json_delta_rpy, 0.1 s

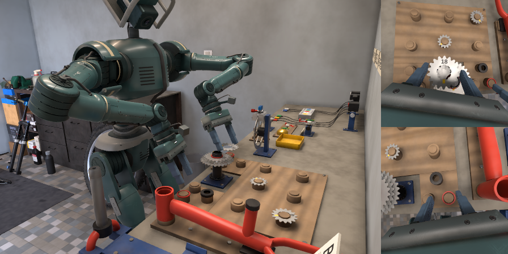R 356 -191 85, 43 6 -90, 13 -99 -1, 54. L 412 10 131, 49 -12 -86, -24 -97 0, 75. Base. Camera 777 -834 469, -50 82 -28, 86 51 -3

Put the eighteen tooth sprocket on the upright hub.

{"right": {"position": {"x": 0.2, "y": -2.2, "z": -3.5}, "rotation": {"roll": 0.0, "pitch": 0.1, "yaw": -0.7}}, "left": {"position": {"x": -7.0, "y": -6.6, "z": -0.8}, "rotation": {"roll": 0.1, "pitch": 0.1, "yaw": 0.5}, "grip": 0.63}}
